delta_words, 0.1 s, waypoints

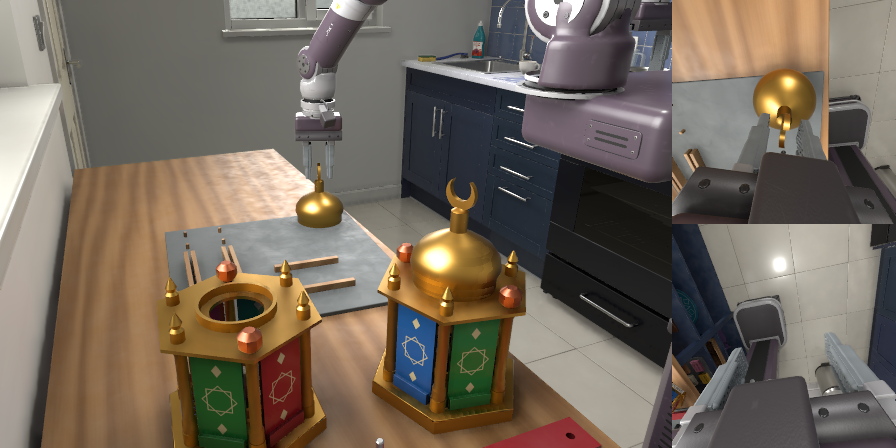R 602 137 1120, 0 100 0, 93 0 38, 94. L -37 346 1105, 0 100 1, 100 0 6, 34. Base. Camera 464, 0 39 92, 100 0 0

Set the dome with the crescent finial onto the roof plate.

R right 1 L right 1 down 23 near 1 tipaway 0 B500500500
